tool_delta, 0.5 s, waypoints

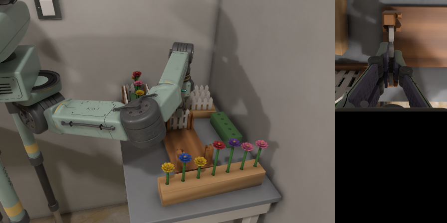R 60 558 836, 0 100 0, 24 0 -97, 5. Camera 662, 2 55 83, 100 -3 0

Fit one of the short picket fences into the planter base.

R500500505500500500540
